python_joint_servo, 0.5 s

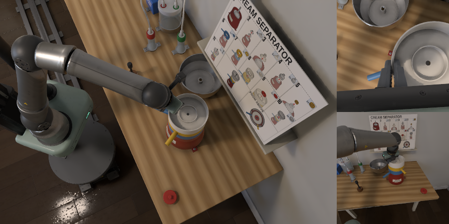R joints -56 19 -54 93 39 68 106, 540 193 1019, 16 37 -92, 92 -40 0, 4. Torso joints 376. Base. Camera 647 -172 1934, -11 33 -94, 95 31 -1
arm.servo_j([-0.971, 0.336, -0.934, 1.627, 0.684, 1.185, 1.844])
arm.gripper.move(0.004)
torso.move(0.376)
base.move(0.000, 0.000, 0.000)

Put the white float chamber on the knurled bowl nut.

arm.servo_j([-0.973, 0.337, -0.934, 1.626, 0.683, 1.185, 1.848])
arm.gripper.move(0.024)
